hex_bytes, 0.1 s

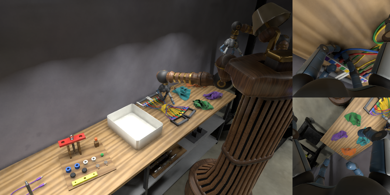R 795 643 1749, 0 100 0, -69 0 72, 163, tips 0 -148 155, 79 1 179, 0 35 132, -80 0 179. L 238 1149 1769, -5 100 -4, 69 0 -72, 163, tips 0 149 155, 17 0 179, 0 -34 132, -15 0 179. Base. Camera 1170, 3 54 84, 100 -5 0

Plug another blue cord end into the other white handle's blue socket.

8008008008008008002AE8008008008008008008008008008008008007F78037B78008008002A3800800800800800800800800800800800800800800800
